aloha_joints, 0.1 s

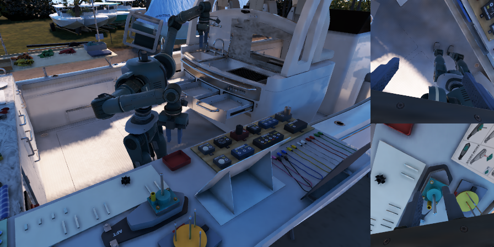R joints 144 79 -128 92 -79 105 -80, 391 -491 308, 0 1 -100, 100 3 0, 34. L joints -1 142 37 92 -32 109 -149, 312 276 536, 0 0 -100, 0 -100 0, 110. Torso joints 502. Base. Camera 689 -1257 865, -27 82 -51, 95 31 0
[-0.014, 2.474, 0.642, 1.605, -0.563, 1.909, -2.594, 1.00, 2.521, 1.375, -2.230, 1.605, -1.387, 1.837, -1.399, 0.31, 0.502, 0.000, 0.000, 0.000]

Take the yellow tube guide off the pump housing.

[-0.015, 2.474, 0.642, 1.605, -0.563, 1.909, -2.594, 1.00, 2.486, 1.419, -2.232, 1.507, -1.462, 1.823, -1.382, 0.31, 0.502, 0.000, 0.000, 0.000]
